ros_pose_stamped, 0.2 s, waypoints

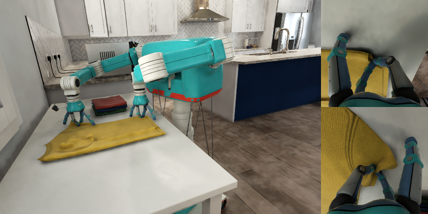R 530 -234 14, 1 0 -100, -79 -62 -1, 0, tips 0 -3 123, 83 0 118, 0 9 122, -83 0 118. L 245 -68 10, 0 1 -100, -93 -38 -1, 0, tips 0 4 120, 75 0 122, 0 -2 118, -75 0 121. Base. Camera 767 710 374, -61 -72 -32, -75 66 -6
right_pose: {position: {x: 0.5297, y: -0.2345, z: 0.0135}, orientation: {x: -0.899, y: 0.438, z: -0.003, w: 0.002}}
right_gripper: {position: 0.0000}
right_thumb: {thumb_x: 0.0000, thumb_y: -0.0035, thumb_z: 0.1230}
right_index: {index_x: 0.0833, index_y: 0.0000, index_z: 0.1180}
right_middle: {middle_x: 0.0000, middle_y: 0.0094, middle_z: 0.1222}
right_ring: {ring_x: -0.0833, ring_y: 0.0000, ring_z: 0.1181}
left_pose: {position: {x: 0.2453, y: -0.0675, z: 0.0104}, orientation: {x: -0.830, y: 0.557, z: 0.001, w: 0.006}}
left_gripper: {position: 0.0000}
left_thumb: {thumb_x: 0.0000, thumb_y: 0.0042, thumb_z: 0.1196}
left_index: {index_x: 0.0754, index_y: 0.0000, index_z: 0.1216}
left_middle: {middle_x: 0.0000, middle_y: -0.0021, middle_z: 0.1176}
left_ring: {ring_x: -0.0751, ring_y: 0.0000, ring_z: 0.1215}
base: {forward: 0.0000, left: 0.0000, turn_left: 0.000}

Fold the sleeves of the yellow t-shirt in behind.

right_pose: {position: {x: 0.5298, y: -0.2342, z: 0.0180}, orientation: {x: -0.905, y: 0.426, z: -0.001, w: 0.000}}
right_thumb: {thumb_x: 0.0000, thumb_y: 0.0267, thumb_z: 0.0955}
right_index: {index_x: 0.0777, index_y: 0.0000, index_z: 0.1210}
right_middle: {middle_x: 0.0000, middle_y: -0.0291, middle_z: 0.0833}
right_ring: {ring_x: -0.0789, ring_y: 0.0000, ring_z: 0.1200}
left_pose: {position: {x: 0.2454, y: -0.0667, z: 0.0112}, orientation: {x: -0.843, y: 0.539, z: 0.002, w: 0.005}}
left_thumb: {thumb_x: 0.0000, thumb_y: -0.0177, thumb_z: 0.1008}
left_index: {index_x: 0.0755, index_y: 0.0000, index_z: 0.1216}
left_middle: {middle_x: 0.0000, middle_y: 0.0266, middle_z: 0.0896}
left_ring: {ring_x: -0.0759, ring_y: 0.0000, ring_z: 0.1215}
base: {forward: -0.0001, left: 0.0000, turn_left: -0.001}
